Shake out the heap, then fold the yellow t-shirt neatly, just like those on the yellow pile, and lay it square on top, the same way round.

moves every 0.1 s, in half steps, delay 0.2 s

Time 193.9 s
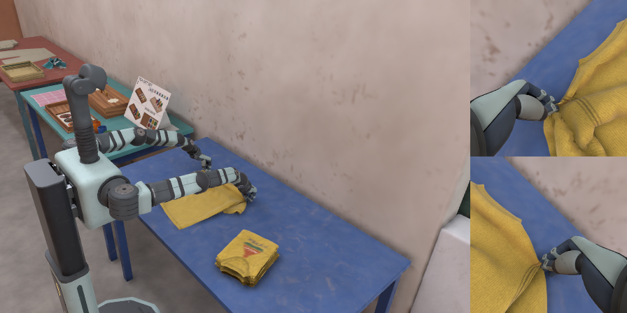C530 R518779627483598511572505569000t511541604i518542606m505539605r489538602e468703552 L466778688508598481421495438000t516462604i519454606m504461605r490462602e390702642

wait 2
Rt504515494i498488495m499495498r500502500 Lt503467478i497524487m501508494r499498500
Rt502500499i500502500m499505500r499510501 Lt500486492i498509495m500497498r499493500
Rt502483501i501513501m500518501r500519501 Lt497511500i499490500m500483501r499481501
Rt502477501i500517501m500520501r500516500 Lt497520501i500486499m499480501r500480500
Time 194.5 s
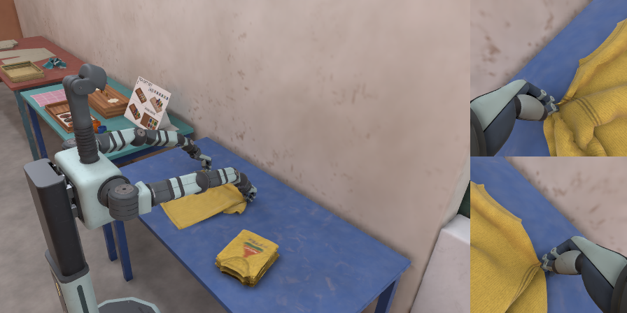C530 R518779627483598511572505569000t510541604i518542606m504539605r489540602e468703552 L466778688508598481422495438000t515462604i518454606m503461604r489461602e390703642

Rt501474501i498517498r501509499 Lt497523502i500487499m501481501
Rt500487500m499509500r501507499 Lt499514501m501491500r501493499
Rt500496500i499504499 Lt500505500i500498500m501497500
Ri500499500m500501500 Lm500501500
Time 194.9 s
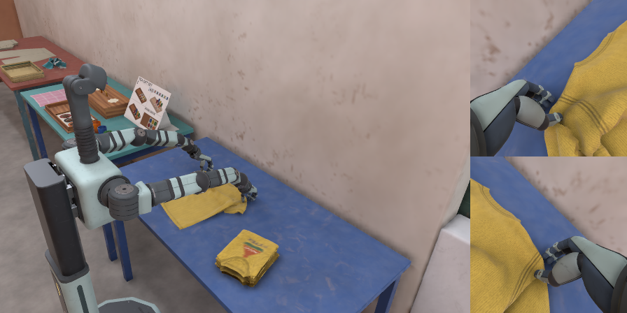C530 R518780627483598511572505569028t513519605i518560606m504559606r489557602e468703552 L466778689508598481422495438028t512481604i518440605m503439605r489441602e390703642

Rt500501500 Lt500499500
hold
R496498496
hold
hold
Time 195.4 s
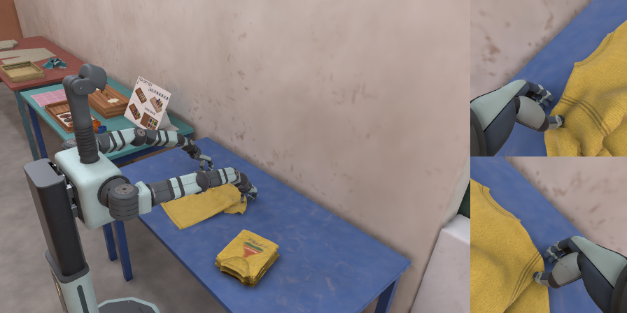C530 R518779627483598511572505569030t513518605i517561605m503561606r490561602e468703552 L466778689508598481422495438030t513482604i518439606m503439605r490439602e390703642

hold
R496490496 L496492496
R496480496 L496482496
R496466493 L495466498
R498456492 L494456496500502500500
